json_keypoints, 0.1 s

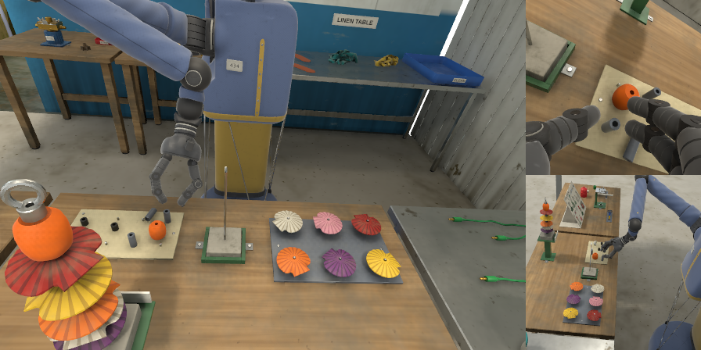R 737 -194 95, 68 -12 -73, 21 -92 34, 30, tips 0 -27 177, 15 25 178, -15 25 178. Base. Camera 1361 -14 655, -80 8 -60, 4 100 9
{"arm": {"points": [656.0, -179.8, 182.3, 732.3, -171.1, 86.8, 742.5, -216.7, 103.7], "thumb": [0.0, -26.9, 176.7], "index": [15.2, 25.5, 178.1], "middle": [-15.2, 25.3, 178.1]}, "base": [0.0, 0.0, 0.000]}

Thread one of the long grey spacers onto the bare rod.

{"arm": {"points": [664.1, -190.6, 159.1, 740.5, -181.8, 63.7, 750.7, -227.3, 80.5], "thumb": [0.0, -27.0, 176.7], "index": [15.2, 25.0, 178.3], "middle": [-15.2, 26.0, 178.5]}, "base": [0.0, -0.1, 0.000]}
